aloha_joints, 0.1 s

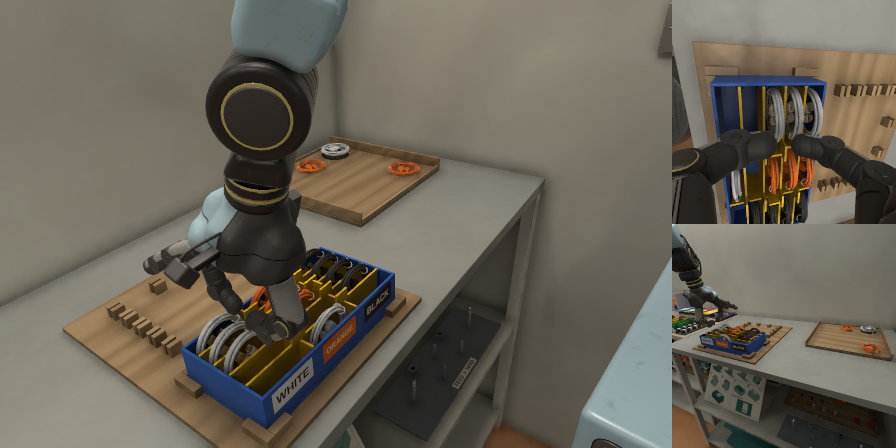R joints -43 21 -13 134 -10 10 34, 526 244 978, 28 4 -96, 95 10 29, 13, tips 0 -19 158, 30 125 157, 0 17 160, -30 125 157. Torso joints 550. Base. Camera 136 476 1339, 62 -62 -49, -73 -68 -5
[-0.750, 0.371, -0.232, 2.340, -0.174, 0.175, 0.602, 0.08, 0.000, -0.019, 0.158, 0.030, 0.125, 0.157, 0.000, 0.017, 0.160, -0.030, 0.125, 0.157, 0.550, 0.000, 0.000, 0.000]

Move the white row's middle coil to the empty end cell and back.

[-0.872, 0.405, -0.353, 2.378, -0.203, 0.058, 0.659, 0.08, 0.000, -0.019, 0.158, 0.030, 0.124, 0.157, 0.000, 0.017, 0.160, -0.030, 0.125, 0.157, 0.550, 0.000, 0.000, 0.000]
